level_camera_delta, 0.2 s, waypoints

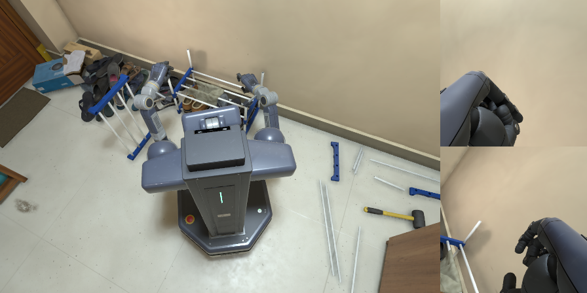R 54 1075 969, -35 77 54, -41 -64 65, 18, tips 17 24 107, 17 70 108, 6 44 74, -10 40 66, -21 39 60. L -285 906 931, 32 54 78, -20 84 -50, 0, tips 21 -44 81, 17 -48 125, 7 -43 74, -10 -40 66, -23 -39 60. Base. Camera 1586, -5 88 48, 100 5 0

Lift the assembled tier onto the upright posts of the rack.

R500501500500500500501t500500500i500500500m500500499l500500500 L500500501t500500501i500500500m500500500r500500501l500500500 B504560494
